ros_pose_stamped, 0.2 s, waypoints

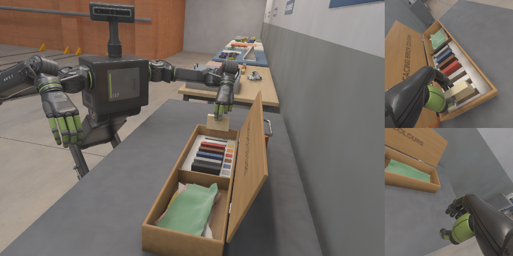R 484 -385 1009, 16 0 -99, 99 0 16, 37, tips 15 21 124, 21 73 126, 4 73 125, -13 73 122, -28 75 110. L 488 241 950, -5 7 -100, -57 82 8, 14, tips 15 -32 124, 24 -61 126, 6 -61 125, -10 -42 56, -22 -42 51. Base. Camera 1188 -615 1357, -65 65 -39, 68 73 7
right_pose: {position: {x: 0.4843, y: -0.3850, z: 1.0095}, orientation: {x: 0.706, y: 0.703, z: 0.057, w: 0.059}}
right_gripper: {position: 0.0371}
right_thumb: {thumb_x: 0.0147, thumb_y: 0.0208, thumb_z: 0.1245}
right_index: {index_x: 0.0209, index_y: 0.0730, index_z: 0.1257}
right_middle: {middle_x: 0.0044, middle_y: 0.0727, middle_z: 0.1252}
right_ring: {ring_x: -0.0125, ring_y: 0.0733, ring_z: 0.1215}
right_little: {little_x: -0.0279, little_y: 0.0753, little_z: 0.1095}
left_pose: {position: {x: 0.4884, y: 0.2410, z: 0.9495}, orientation: {x: 0.301, y: -0.953, z: -0.040, w: 0.012}}
left_gripper: {position: 0.0145}
left_thumb: {thumb_x: 0.0145, thumb_y: -0.0315, thumb_z: 0.1241}
left_index: {index_x: 0.0237, index_y: -0.0608, index_z: 0.1261}
left_middle: {middle_x: 0.0056, middle_y: -0.0613, middle_z: 0.1251}
left_ring: {ring_x: -0.0105, ring_y: -0.0422, ring_z: 0.0558}
left_little: {little_x: -0.0221, little_y: -0.0417, little_z: 0.0509}
base: {forward: 0.0000, left: 0.0000, turn_left: 0.000}

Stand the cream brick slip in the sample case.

right_pose: {position: {x: 0.4842, y: -0.3851, z: 1.0095}, orientation: {x: 0.706, y: 0.703, z: 0.058, w: 0.059}}
right_gripper: {position: 0.0369}
right_thumb: {thumb_x: 0.0149, thumb_y: 0.0209, thumb_z: 0.1245}
right_index: {index_x: 0.0208, index_y: 0.0731, index_z: 0.1256}
right_middle: {middle_x: 0.0044, middle_y: 0.0727, middle_z: 0.1251}
right_little: {little_x: -0.0270, little_y: 0.0748, little_z: 0.1095}
left_pose: {position: {x: 0.4883, y: 0.2405, z: 0.9440}, orientation: {x: 0.300, y: -0.953, z: -0.040, w: 0.014}}
left_gripper: {position: 0.0002}
left_thumb: {thumb_x: 0.0180, thumb_y: -0.0567, thumb_z: 0.1142}
left_index: {index_x: 0.0213, index_y: -0.0458, index_z: 0.1208}
left_middle: {middle_x: 0.0053, middle_y: -0.0502, middle_z: 0.1202}
left_ring: {ring_x: -0.0107, ring_y: -0.0424, ring_z: 0.0556}
left_little: {little_x: -0.0215, little_y: -0.0413, little_z: 0.0512}
base: {forward: 0.0001, left: 0.0001, turn_left: 0.000}
